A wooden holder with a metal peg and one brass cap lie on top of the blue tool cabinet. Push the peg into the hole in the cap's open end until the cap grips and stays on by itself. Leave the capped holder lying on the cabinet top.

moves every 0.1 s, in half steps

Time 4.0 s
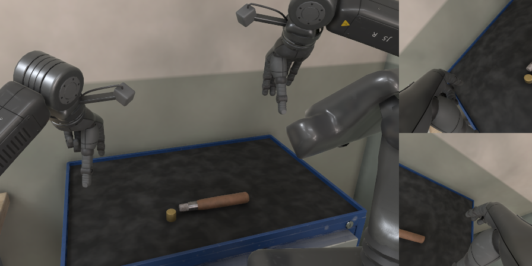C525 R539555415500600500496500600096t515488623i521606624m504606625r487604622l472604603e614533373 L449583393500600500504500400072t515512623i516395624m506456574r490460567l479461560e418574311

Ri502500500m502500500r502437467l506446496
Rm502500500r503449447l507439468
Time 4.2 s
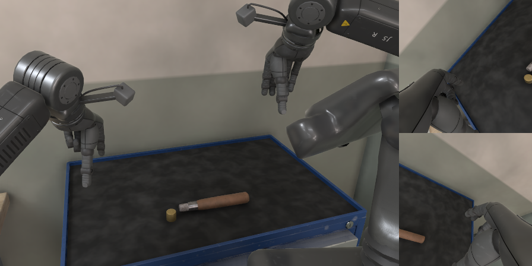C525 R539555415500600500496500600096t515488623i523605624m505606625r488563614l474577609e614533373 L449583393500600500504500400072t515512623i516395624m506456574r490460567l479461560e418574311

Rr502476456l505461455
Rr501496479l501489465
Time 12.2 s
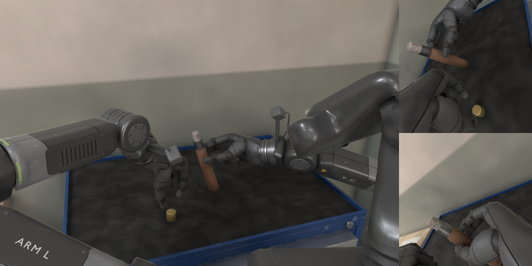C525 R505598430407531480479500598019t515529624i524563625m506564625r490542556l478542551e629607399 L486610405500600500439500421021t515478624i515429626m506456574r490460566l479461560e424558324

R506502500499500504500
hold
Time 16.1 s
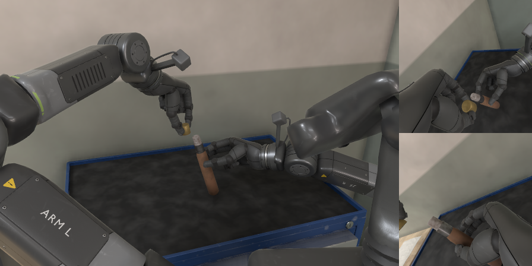C525 R506600430407529480479501598019t515529624i524563625m506564625r490542556l478542551e629609398 L493573422523597503459513410009t515470624i515438625m507455562r490457556l478458551e434544331

L523492544500488487500
L518512531502492491500
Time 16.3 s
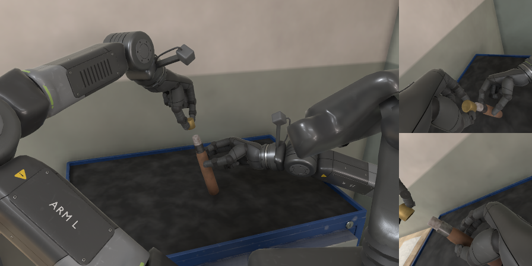C525 R506600430407529479479501598019t515529624i524563625m506564625r490542556l478542551e629609398 L495572425526596504462514409009t515470624i515438625m507455562r490457556l478458551e436543334

L516520521
L511516509
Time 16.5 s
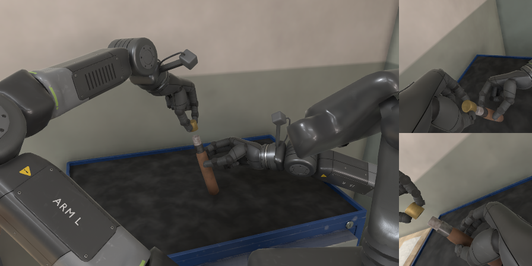C525 R506600430407529479479501598019t515529624i524563625m506564625r490542556l478542551e629609398 L497575428528596505463516408009t515470624i515438625m507455562r490457556l478458551e437543335

L507506504500500500500
hold
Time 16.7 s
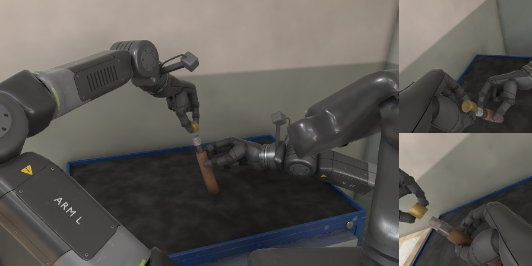C525 R506600430407529479479501598019t515529624i524563625m506564625r490542556l478542551e629609398 L497576429528596505464515408009t515470624i515438625m507455562r490457556l478458551e437543336

L503496497
hold
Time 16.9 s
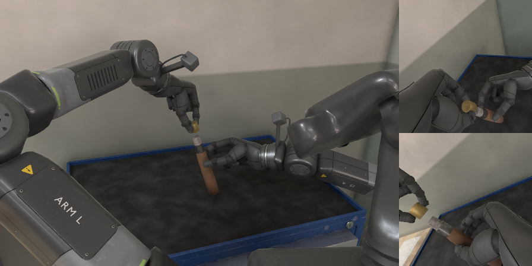C525 R506600430407529479479501598019t515529624i524563625m506564625r490542556l478542551e629609398 L497575429528596505463515408009t515470624i515438625m507455562r490457556l478458551e437543336

hold
hold
L503504497503500497500
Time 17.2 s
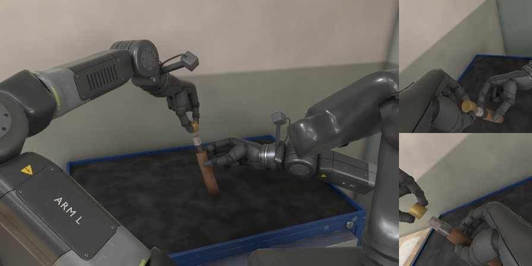C525 R506600430407529479479501598019t515529624i524563625m506564625r490542556l478542551e629609398 L497575429528596505463516408009t515470624i515438625m507455562r490457556l478458551e437543336

L501510496504500495500
L501514496504498495500
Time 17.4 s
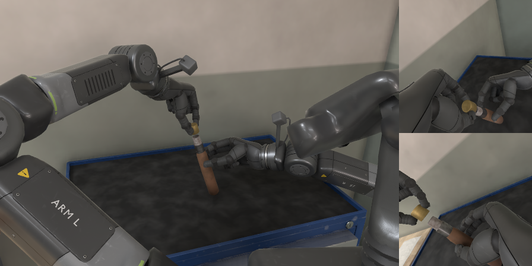C525 R506600430407529479479501598019t515529624i524563625m506564625r490542556l478542551e629609398 L497577428530595506464518408009t515470624i515438625m507455562r490457556l478458551e436544336

L504512495503498497500
L505510497
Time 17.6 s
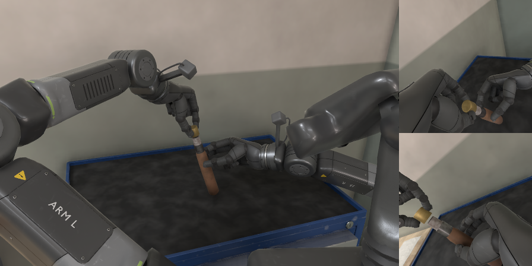C525 R506600430407529479479501598019t515529624i524563625m506564625r490542556l478542551e629609398 L497578428531595507465519408009t515470624i515438625m507455562r490457556l478458551e435545335

L507510498
L506510500
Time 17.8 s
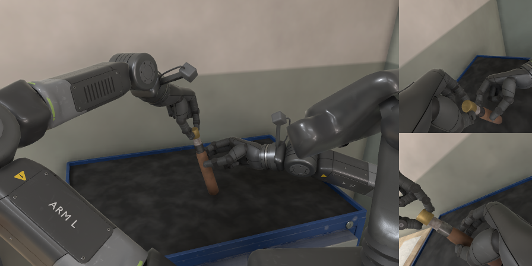C525 R506600430407529479479501598019t515529624i524563625m506564625r490542556l478542551e629609398 L498580428531595507465519408009t515470624i515438625m507455562r490457556l478458551e435545335

L506508500e502496501
L504504498e501496498
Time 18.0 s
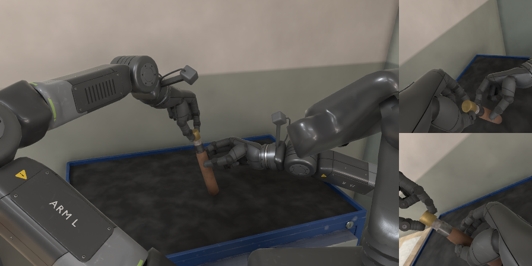C525 R506600430407529479479501598019t515529624i524563625m506564625r490542556l478542551e629609398 L498581429531595507465519408009t515470624i515438625m507455562r490457556l478458551e435545335

Le501498498
L503498497
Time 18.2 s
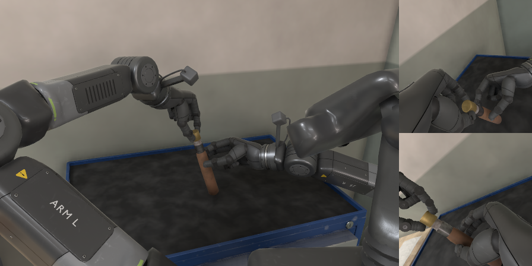C525 R506600430407529479479501598019t515529624i524563625m506564625r490542556l478542551e629609398 L498581428531595507465519408009t515470624i515438625m507455562r490457556l478458551e435545335

hold
hold
L504502498
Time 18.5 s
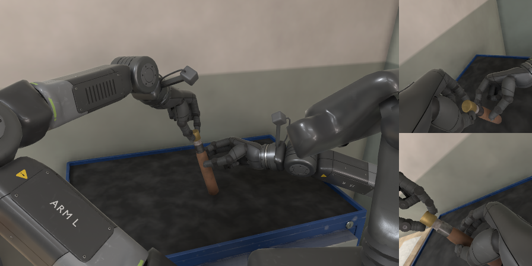C525 R506600430407529479479501598019t515529624i524563625m506564625r490542556l478542551e629609398 L498581428531595507465519408009t515470624i515438625m507455562r490457556l478458551e435545335

L504506498t501489497i502512496
L504506498t500496499i500504499
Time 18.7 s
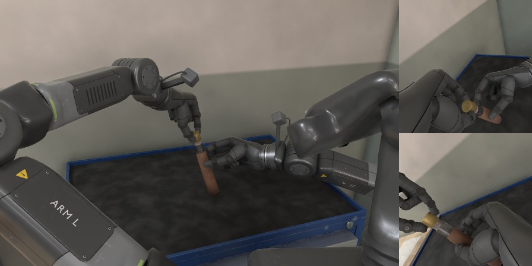C525 R506600430407529479479501598019t515529624i524563625m506564625r490542556l478542551e629609398 L498582429531595507465519408009t515470624i515438625m507455562r490457556l478458551e435545335

Lt500501500i500499500
Lt500501500i500499500
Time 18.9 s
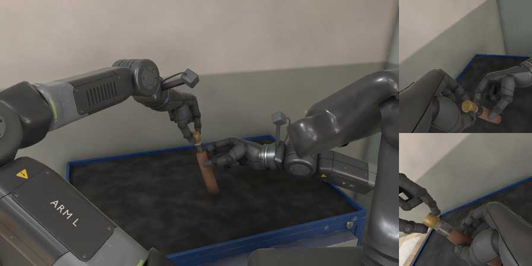C525 R506600430407529479479501598019t515529624i524563625m506564625r490542556l478542551e629609398 L498582429531595507465519408010t515471624i515437626m507455562r490457556l478458551e435545335

Lt500502500i500498500
Lt500502500i500498500
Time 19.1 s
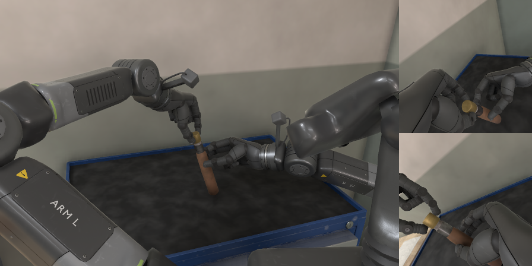C525 R506600430407529479479501598019t515529624i524563625m506564625r490542556l478542551e629609398 L498582429531595507465519408012t515472624i515436626m507455562r490457556l478458551e435545335

Lt500505500i500494500m500500502r500501501l500501501
Lt500504500i500495500r500501502
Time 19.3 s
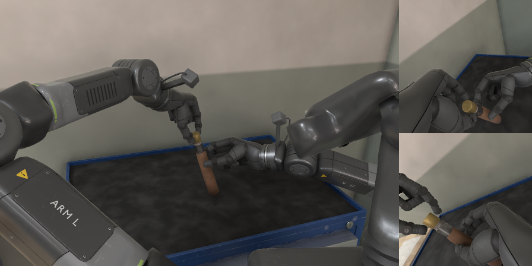C525 R506600430407529479479501598019t515529624i524563625m506564625r490542556l478542551e629609398 L498582429531595507465519408016t515475624i515433626m507455563r490458556l478459551e435545335

Lt500502500m500501508r500502506l501502505
Lm500502508r500501504l501501504
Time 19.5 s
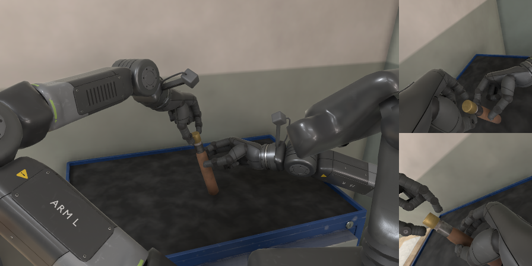C525 R506600430407529479479501598019t515529624i524563625m506564625r490542556l478542551e629609398 L498582429531595507465519408018t515476624i515431626m507456566r490459558l478459552e435545335

L503494497t500502501i500498500m500501507r500503504l501501506
L498478496t500502500i500497499m500500502r500502503
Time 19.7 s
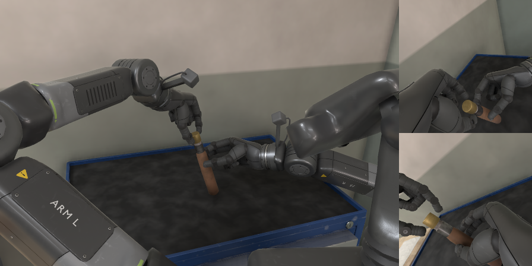C525 R506600430407529479479501598019t515529624i524563625m506564625r490542556l478542551e629609398 L498582428531595507465519408019t515477625i515429626m507457572r490460562l479460557e435545335

Rt503528489i498487496r500501499 L491462495503502500500i500498500m500500502r500501503l500501504
L490460494508504496500t501503500i500497500m500500502l500500502
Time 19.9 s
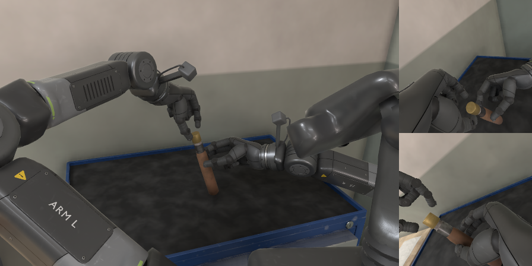C525 R506600430407529479479501598019t515530624i524564625m506564625r490543556l478542551e629609398 L497578428531595508464520409021t515478624i515428625m507457573r490461564l479461559e435545335

L492470494513508490500r500500502l500500501
L494478495519510487500t500502500m499499501r500499501
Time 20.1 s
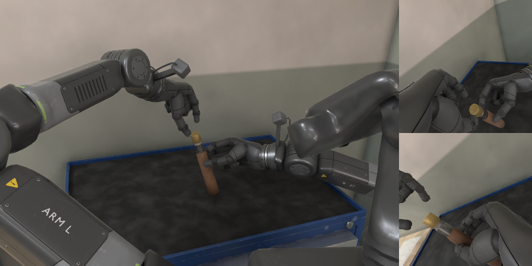C525 R506600430407529480479501598019t515530624i524564625m506564625r490543556l478542551e629609398 L496575428535593512462526411024t515480624i515426625m507457574r490461565l478461559e433547333

L494484495524514484500r500499501
L495486493527514484500r500499501
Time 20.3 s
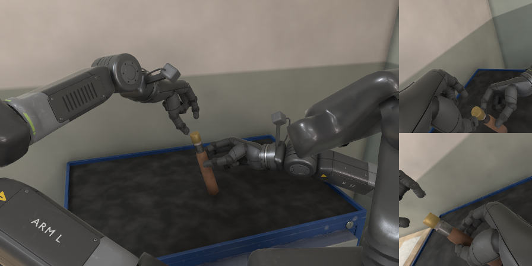C525 R506600430407529479479501598019t515530624i524564625m506564625r490543556l478542551e629609398 L495574428541589518460536416024t515480624i515426626m506456574r490460565l478461559e429552332

L495488493524514484500
L497488495520512486500
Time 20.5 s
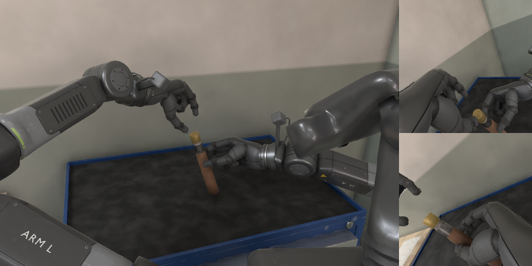C525 R506600430407529479479501598019t515530624i524564625m506564625r490543556l478542551e629609398 L495572428547585524458545421025t515480624i515426626m506456574r490460566l478461559e425558332

L498490496515510489500
L501492496511506493500
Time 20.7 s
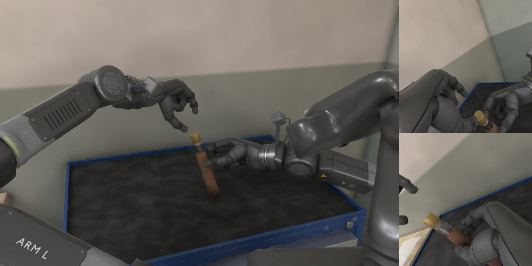C525 R506600430407529479479501598019t515530624i524564625m506564625r490543556l478542551e629609398 L495571428551582526458550425025t515480624i515426626m506456574r490460566l478461559e423562331

L501494496508504496500
hold
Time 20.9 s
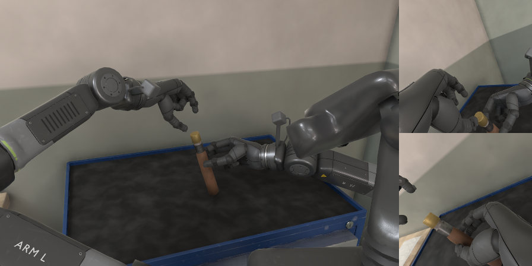C525 R506600430407529479479501598019t515530624i524564625m506564625r490543556l478542551e629609398 L495571427552581528457553426025t515480624i515426626m506456574r490460566l478461559e423564331

L501498498501500498500
hold
hold
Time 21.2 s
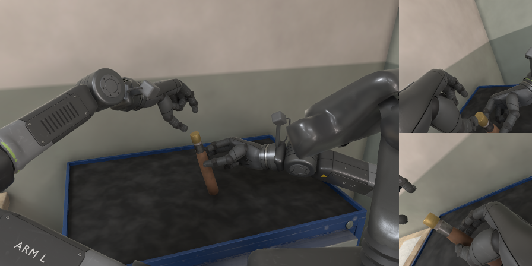C525 R506600430407529479479501598019t515530624i524564625m506564625r490543556l478542551e629609398 L495571428552581528458553426025t515480624i515426626m506456574r490460566l478461559e422564331

hold
Lt504498501i500497500m500500501
Lt529484498i500483500m500498517r500501505l500500501
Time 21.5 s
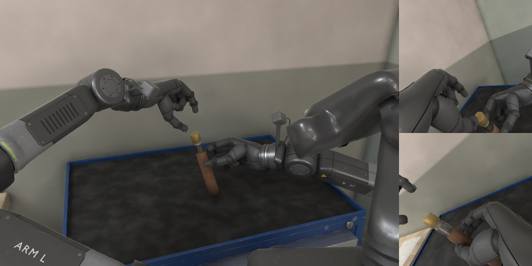C525 R506600430407529479479501598019t515530624i524564625m506564625r490543556l478542551e629609398 L495571428552581528458553426024t518479625i515424626m506457575r490460566l478461559e422564331

Lt549463485i504454490m498473545r498491535l499500516
Lt548444468i507444479m498421545r493449554l493478540
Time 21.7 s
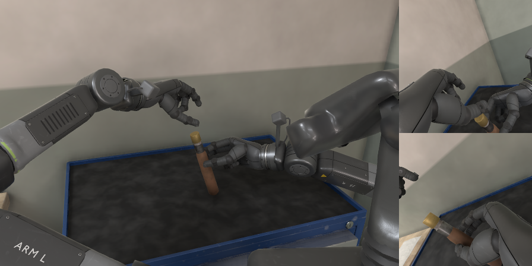C525 R506600430407529479479501598019t515530624i524564625m506564625r490543556l478542551e629609398 L495571428552581528458553426022t544466623i516406625m505454595r490461576l478462563e422564331

Lt520437456i509452473m499401515r493405532l482435536
Lt491447461i508474480m501418482r495411501l482420509
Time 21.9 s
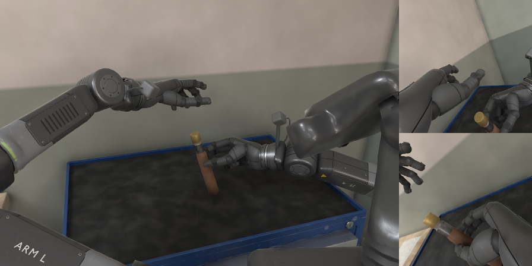C525 R506600430407529479479501598019t515530624i524564625m506564625r490543556l478542551e629609398 L495571428552581528458553426035t571416588i523363604m504370620r483391620l467420605e422564331

Lt489472478r498444477l485441486
Lt494492495i501501501m500489490
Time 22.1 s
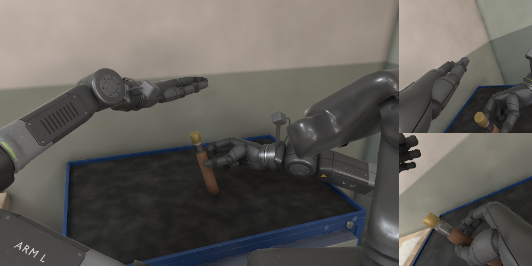C525 R506600430407529479479501598019t515530624i524564625m506564625r490543556l478542551e629609398 L495571428552581528458553426030t561398574i526358598m504349604r483361603l459382590e422564331

Lt499509507i494523519m499518512r500502501l498496496
Lt493522514i491556530m499567520r503548520l502517512
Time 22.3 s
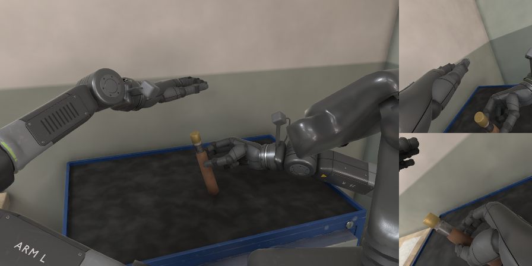C525 R506600430407529479479501598019t515530624i524564625m506564625r490543556l478542551e629609398 L495571428552581528458553426023t560403580i522371611m504360613r483363604l458381588e422564331

Lt481535512i492580522m501599490r506591501l512560512
Lt469542501i498572507m503583455r507588462l518577482
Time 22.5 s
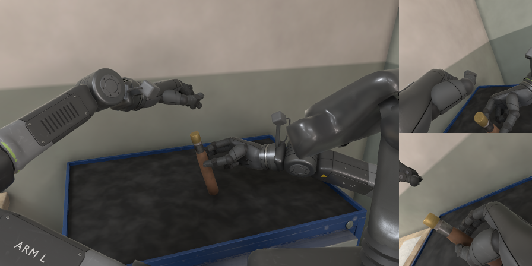C525 R506600430407529479479501598019t515530624i524564625m506564625r490543556l478542551e629609398 L495571428552581528458553426000t548425589i516425629m504435613r487430615l466421604e422564331

Lt471535493i500541497r505552451l515558463
Li501515497l509521464
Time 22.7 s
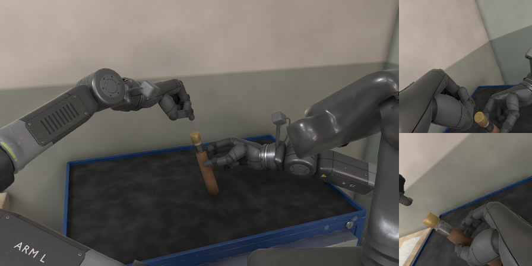C525 R506600430407529479479501598019t515530624i524564625m506564625r490543556l478542551e629609398 L495571428552581528458553426000t530448585i517450625m506456578r490460575l476461571e422564331

Lt490511496i500504499m500501493l504503486
Lr500500494l501500494
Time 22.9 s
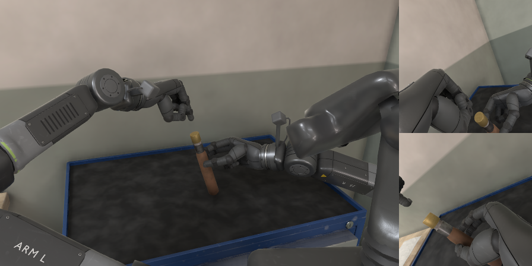C525 R506600430407529479479501598019t515530624i524564625m506564625r490543556l478542551e629609398 L495571428552581528458553426000t523455582i517450625m506457575r490461571l477461564e422564331

L504506498t497502498l501500496
L508522499t499501498r500499496
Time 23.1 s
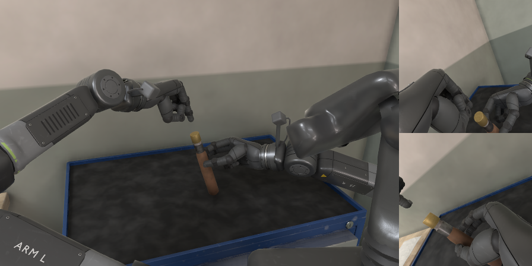C525 R506600430407529479479501598019t515530624i524564625m506564625r490543556l478542551e629609398 L495572428552581528458553426000t522456581i517452625m506457574r490460567l478461561e422565331

L510534501l500500498
L510532501498500499500t499500499
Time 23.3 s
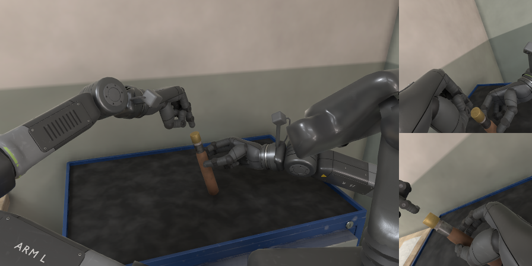C525 R506600430407529479479501598019t515530624i524564625m506564625r490543556l478542551e629609398 L496576428552580528458553426000t522456580i517452625m506457574r490460566l478461560e422566331

L510526501
L511522499
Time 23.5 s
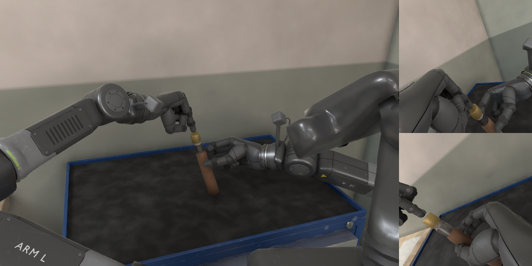C525 R506600430407529479479501598019t515530624i524564625m506564625r490543556l478542551e629609398 L496579428553580527458553426000t521456580i517452625m506457574r490460566l478461560e422566332

L511522499
L511524499
